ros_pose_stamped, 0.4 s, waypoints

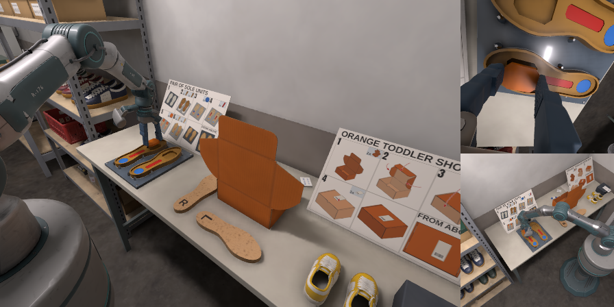R 681 191 59, -14 5 -99, -94 31 14, 58. Base. Camera -56 -512 613, 78 30 -54, 37 -93 1
pose: {position: {x: 0.6809, y: 0.1912, z: 0.0592}, orientation: {x: 0.585, y: -0.808, z: -0.058, w: 0.041}}
gripper: {position: 0.0578}
base: {forward: 0.0000, left: 0.0000, turn_left: 0.000}

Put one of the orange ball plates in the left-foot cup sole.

pose: {position: {x: 0.6822, y: 0.1892, z: 0.0524}, orientation: {x: 0.581, y: -0.811, z: -0.056, w: 0.041}}
gripper: {position: 0.0481}
base: {forward: -0.0002, left: 0.0013, turn_left: 0.000}
